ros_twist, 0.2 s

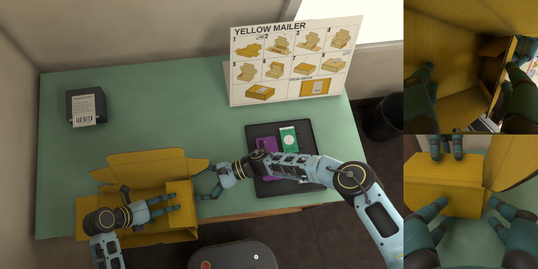R 419 117 38, -10 92 -37, 99 11 0, 60, tips 19 -42 132, 19 34 131, -19 38 131, -19 -38 131. L 361 240 60, 12 -67 -73, 15 -72 68, 109, tips 19 61 133, 19 -64 131, -19 -65 132, -19 61 133. Base. Camera 236 149 1104, 31 -7 -95, -17 -99 1

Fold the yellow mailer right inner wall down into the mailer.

right_twist: {linear: {x: -0.040, y: -0.105, z: 0.002}, angular: {x: -0.01, y: 0.00, z: -0.54}}
right_gripper: {position: 0.072}
right_thumb: {thumb_x: 0.000, thumb_y: -0.026, thumb_z: -0.005}
right_index: {index_x: 0.000, index_y: 0.068, index_z: -0.001}
right_middle: {middle_x: 0.000, middle_y: 0.060, middle_z: 0.000}
right_ring: {ring_x: 0.000, ring_y: -0.059, ring_z: 0.001}
left_twist: {linear: {x: 0.000, y: 0.005, z: 0.002}, angular: {x: -0.06, y: -0.02, z: 0.00}}
left_gripper: {position: 0.108}
left_thumb: {thumb_x: 0.000, thumb_y: 0.000, thumb_z: 0.000}
left_index: {index_x: 0.000, index_y: 0.000, index_z: 0.000}
left_middle: {middle_x: 0.000, middle_y: 0.000, middle_z: 0.000}
left_ring: {ring_x: 0.000, ring_y: 0.020, ring_z: -0.005}
cmd_vel: {linear: {x: 0.000, y: 0.000}, angular: {z: 0.00}}
